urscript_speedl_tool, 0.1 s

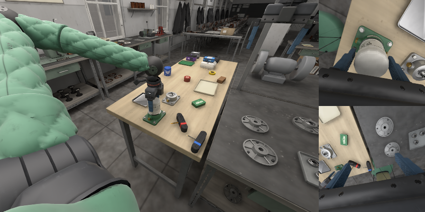R 394 101 470, 0 100 0, 79 0 -62, 110. L -29 395 515, -1 100 0, 33 0 94, 79. Base. Camera 483, 0 62 79, 100 0 0

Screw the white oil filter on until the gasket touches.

speedl(in_tool([0.000, 0.000, 0.000, 0.00, 0.00, 0.00]), a=5) # right
rq_move(0) # right
speedl(in_tool([-0.002, 0.001, -0.006, 0.01, 0.01, 0.33]), a=5) # left
rq_move(166) # left
set_base([0.000, 0.000, 0.00])
